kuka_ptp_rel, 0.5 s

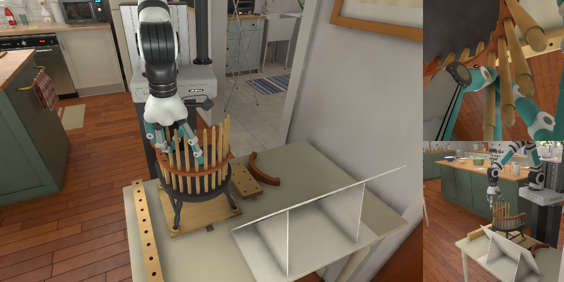R joints -4 13 117 -1 50 64, 507 32 308, -1 -1 -100, 51 -86 0, 2, tips 0 -9 146, 89 -29 145, 5 6 145, -8 8 146, -100 -32 140. Torso joints 712. Base. Camera 996 66 662, -81 12 -58, 15 99 0

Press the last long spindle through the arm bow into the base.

PTP_REL {A1 -0.05, A2 -1.46, A3 -0.10, A4 0.03, A5 1.48, A6 0.01}
GRIP(14.4)
SET_thumb({thumb_x 0.0, thumb_y 4.6, thumb_z -4.6})
SET_middle({middle_x -2.9, middle_y -1.1, middle_z -1.7})
SET_ring({ring_x 2.9, ring_y -4.2, ring_z -4.6})
